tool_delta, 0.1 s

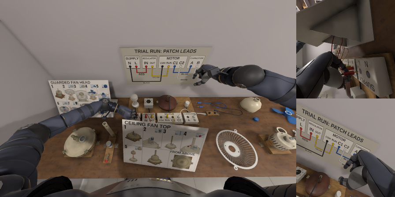R 251 339 412, -26 92 30, 1 -31 95, 14, tips 15 26 125, 15 68 126, 6 43 74, -10 41 66, -22 39 59. L -91 619 371, 61 64 46, -64 7 76, 0, tips 16 -36 124, 16 -58 125, 7 -45 63, -10 -43 56, -22 -42 51. Base. Head 0 50. Camera 714, 0 77 64, 100 0 0

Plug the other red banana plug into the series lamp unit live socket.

R500500500500500500501t500500500i500500500m500500500r500499500l500500500 L505501505500500500499t502484495i503516494m500500500r500501500l500500500 B500500500 E500500
